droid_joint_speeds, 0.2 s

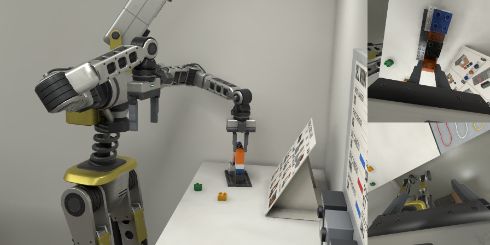R joints 113 69 -78 134 -60 107 -109, 269 -241 369, 0 0 -100, 0 -100 0, 110. L joints 37 86 -51 111 -98 79 -42, 345 419 142, -1 1 -100, 92 40 0, 31. Torso joints 476. Base. Camera 959 -1530 687, -39 89 -21, 91 41 1

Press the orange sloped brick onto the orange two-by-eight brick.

[0.00, 0.02, 0.00, 0.01, 0.00, 0.00, -0.01, 0.00, 0.02, 0.04, 0.02, 0.05, 0.03, 0.02, 0.02, 0.82, 0.001, 0.000, 0.000, 0.00]
